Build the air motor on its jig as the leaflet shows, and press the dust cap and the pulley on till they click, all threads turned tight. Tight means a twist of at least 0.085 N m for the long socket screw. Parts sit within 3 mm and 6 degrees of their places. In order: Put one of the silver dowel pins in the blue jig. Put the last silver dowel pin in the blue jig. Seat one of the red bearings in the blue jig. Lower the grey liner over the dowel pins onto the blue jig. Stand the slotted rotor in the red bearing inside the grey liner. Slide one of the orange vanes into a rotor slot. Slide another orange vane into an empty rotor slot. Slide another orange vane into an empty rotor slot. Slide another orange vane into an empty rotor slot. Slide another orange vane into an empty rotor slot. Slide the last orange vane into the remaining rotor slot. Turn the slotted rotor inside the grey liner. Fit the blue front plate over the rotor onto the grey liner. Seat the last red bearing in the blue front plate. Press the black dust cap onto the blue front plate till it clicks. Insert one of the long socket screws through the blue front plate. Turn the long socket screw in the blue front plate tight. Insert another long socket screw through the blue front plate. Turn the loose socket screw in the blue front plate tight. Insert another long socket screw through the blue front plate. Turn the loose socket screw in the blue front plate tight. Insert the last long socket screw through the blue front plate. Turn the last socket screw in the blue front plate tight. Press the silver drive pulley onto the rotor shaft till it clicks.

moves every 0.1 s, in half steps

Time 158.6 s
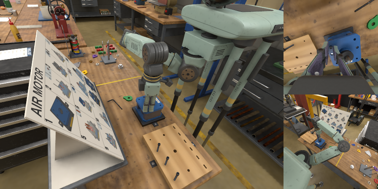C539 R512611364500600500476500597013e486571448

R502500501500474500500e500500500
hold
hold
R500500500500506500493
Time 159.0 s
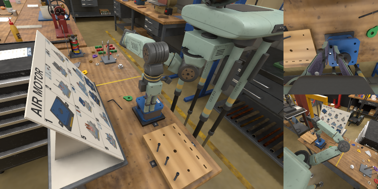C539 R512611365500600500465500594013e486571448

R498500499500520500500
R499500497500558500500
R501498494500596500500
R499498493500616500500e520458506
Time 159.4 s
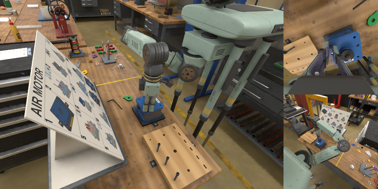C539 R512611364500600500492500600009e488566450

R497498492500620500496e511478501
R497498494500622500500e504492497
R497498494499618502500e497502496
R496498495499620502500e496506495
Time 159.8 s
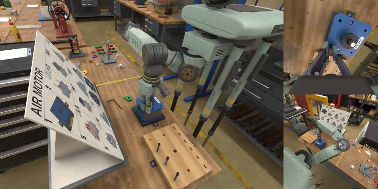C539 R512611363500600501577499563009e489563449

R494498495499620502500e500498500
R493498496499618502500e501498503
R494498499499618502500e503496504
R494498499499622502500e502498505
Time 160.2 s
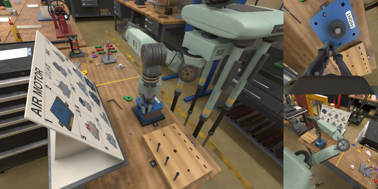C539 R511612363500600500600500494009e489563450

R493498501499620502500e498504504
R495498502499620502500e503496506
R495498502499622502500e505492507
R496498503499620502500e500502504
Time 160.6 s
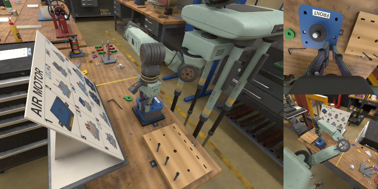C539 R510612363500600500551500414009e490562451

R497498505500620500500e501502507
R498498504500620500500e503496506
R500498504500620500500e500504504
R500498504499620502500e506490505
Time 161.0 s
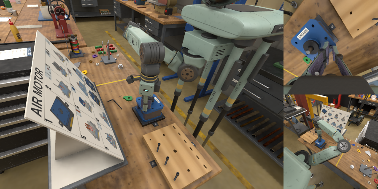C539 R510612365500600500468500405009e490563452

R503498504500614500500
R502498501500572500500
R500498500
R498498499500504500500
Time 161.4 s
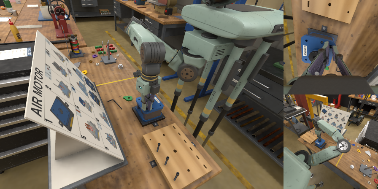C539 R510612365500600500424500435009e493558454

hold
R498498499500500500510
R498498499500500500505
R498496499499490502500
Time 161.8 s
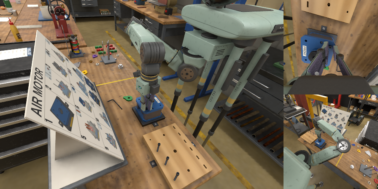C539 R510611365500600500424500435014e493558454

R502498496500450500500
R503502495500406500500e470552480
R503504495500384500500
R505502496500378500500
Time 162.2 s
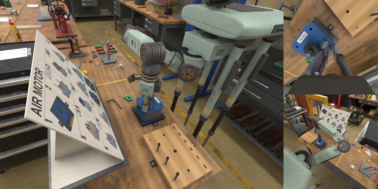C539 R510611364500600499479500402014e488566451

R505500498502380501500e482536482
R503500499500378500500e493516492
R502500501500378500500e498504499
R500500500500380500500e498502499
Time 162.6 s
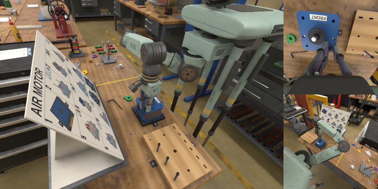C539 R511611364500600500562500421014e486571449

R500500500500378500500e498504495
R500500500500378500500e500500500
R500500500500376500500e504492502
R500500500500380500500e498502499
